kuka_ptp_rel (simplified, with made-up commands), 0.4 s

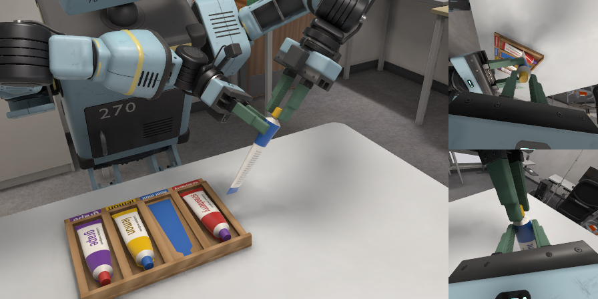R joints 144 1 -103 109 -142 72 -108, 513 149 180, 84 39 -37, 54 -69 48, 36. L joints -20 135 59 93 147 -69 135, 520 172 210, -2 -58 -82, 98 15 -12, 26. Torso joints 382. Base. Camera 1117 -204 553, -78 35 -51, 43 90 -5

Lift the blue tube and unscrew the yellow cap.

R: GRIP(30.0)
L: PTP_REL {A1 -6.18, A2 -1.92, A3 9.31, A4 0.07, A5 -6.11, A6 -3.01, A7 -42.39}
L: GRIP(24.3)
